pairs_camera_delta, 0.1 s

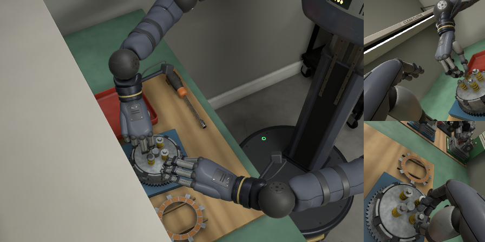R -95 54 1181, 0 56 83, 26 80 -54, 15, tips 16 32 124, 23 61 125, 5 63 125, -10 40 61, -21 39 55. L 14 129 1043, -56 23 80, 71 62 32, 96, tips 15 12 123, 21 -106 124, 4 -106 125, -13 -107 122, -28 -104 102. Base. Camera 1117, 0 -57 -82

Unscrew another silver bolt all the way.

R: position x=+0 y=+1 z=-1 rotation rx=-0.2 ry=+15.7 rz=+23.1 grip=+1 thumb thumb_x=-1 thumb_y=-1 thumb_z=+1 index index_x=+1 index_y=+1 index_z=+1 middle middle_x=+1 middle_y=+0 middle_z=+0 ring ring_x=+0 ring_y=+0 ring_z=+3 little little_x=+0 little_y=+0 little_z=+1 | L: position x=+1 y=+1 z=+0 | base forward=+0 left=+0 turn_left=+0.0
